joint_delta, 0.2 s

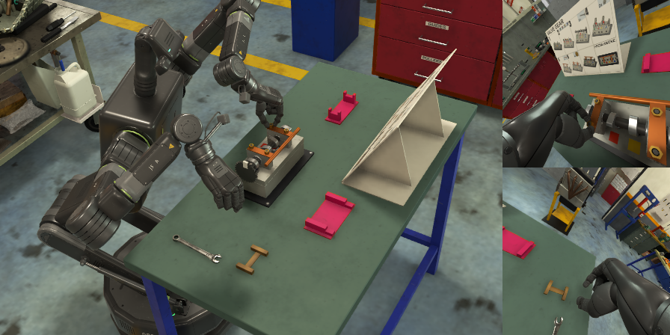R joints 155 72 -103 118 86 -105 68, 424 -368 1052, 0 0 -100, 87 -49 0, 10, tips 15 29 125, 15 65 126, 6 44 74, -10 40 66, -21 39 59. L joints 149 17 -104 113 98 -92 115, 434 38 990, 0 0 -100, -90 -44 0, 1, tips 15 -35 124, 16 -58 125, 6 -44 65, -9 -41 58, -21 -40 52. Torso joints 151. Camera 797 -1372 2119, -22 71 -67, 97 23 -7

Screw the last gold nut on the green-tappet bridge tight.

R500501500501499500500500t500499500i500500500m500500500r500500500l501500499 L461605540566425619243499t501489496i502512495m500499498r499499499l500500500
